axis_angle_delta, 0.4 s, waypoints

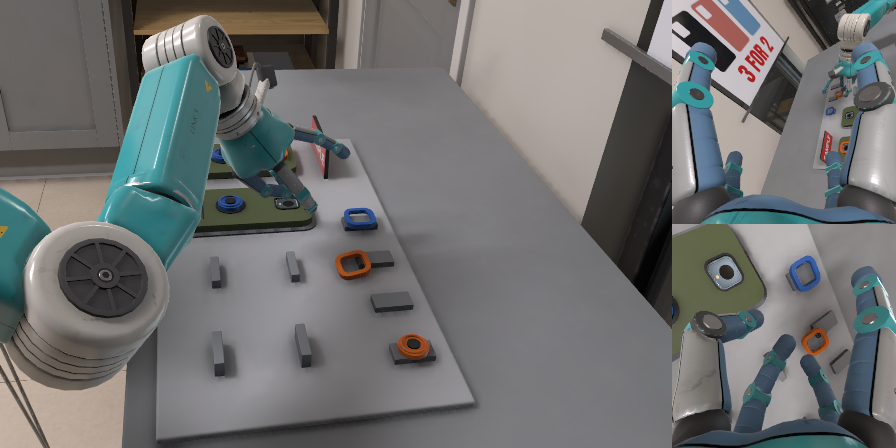R 530 -151 86, 55 6 -83, 13 -99 2, 49, tips 0 -31 123, 73 0 123, 0 31 123, 5 0 119. L 469 240 394, 29 -95 -7, -96 -29 4, 126, tips 0 73 123, 73 0 123, 0 -73 123, -73 0 123. Base. Camera 277 -808 511, 35 75 -55, 92 -39 6

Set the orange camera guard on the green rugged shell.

right position: 2.1 -3.5 -1.4; rotation: 0.26 -0.69 -0.68 10.1; gripper: 5.0; thumb: 0.0 0.0 0.0; index: 0.0 0.0 0.0; middle: 0.0 0.0 0.0; ring: 0.9 0.0 -1.1
left position: 0.0 0.0 0.0
base: 0.0 0.0 0.0
